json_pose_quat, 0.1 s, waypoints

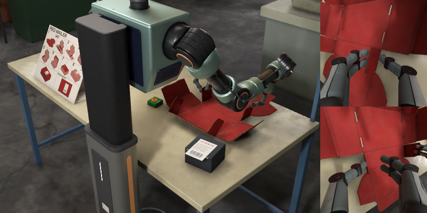R 535 -129 109, -24 49 -84, 13 87 47, 29, tips 0 -24 146, 12 23 146, -12 23 147. L 534 133 66, -36 -48 -80, -20 87 -44, 22, tips 0 20 145, 12 -19 147, -12 -19 146. Base. Camera -774 -1050 1048, 56 64 -52, 75 -66 -3
{"right": {"position": [0.535, -0.129, 0.109], "rotation": [0.135, -0.034, -0.958, -0.249], "gripper": 0.029, "thumb": [0.000, -0.024, 0.146], "index": [0.012, 0.023, 0.146], "middle": [-0.012, 0.023, 0.147]}, "left": {"position": [0.534, 0.133, 0.066], "rotation": [0.203, 0.051, -0.947, 0.245], "gripper": 0.022, "thumb": [0.000, 0.020, 0.145], "index": [0.012, -0.019, 0.147], "middle": [-0.012, -0.019, 0.146]}, "base": [0.000, 0.000, 0.000]}

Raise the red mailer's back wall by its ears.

{"right": {"index": [0.012, 0.023, 0.147]}, "left": {"position": [0.535, 0.134, 0.065], "rotation": [0.201, 0.051, -0.947, 0.245], "thumb": [0.000, 0.019, 0.145]}, "base": [0.000, -0.001, -0.001]}
